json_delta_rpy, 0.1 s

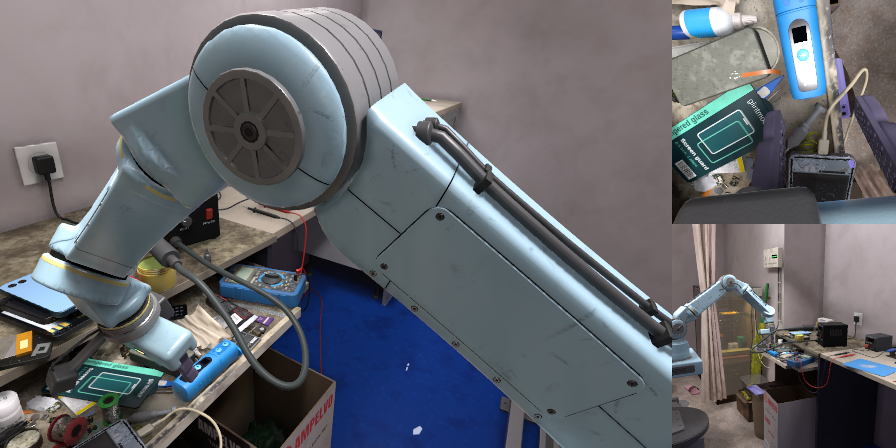R 649 -15 76, 0 -34 -94, -100 0 0, 48. Base. Camera 260 258 481, 40 -82 -40, -88 -46 6

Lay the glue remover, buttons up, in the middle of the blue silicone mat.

{"arm": {"position": {"x": -0.6, "y": -7.1, "z": -4.1}}}
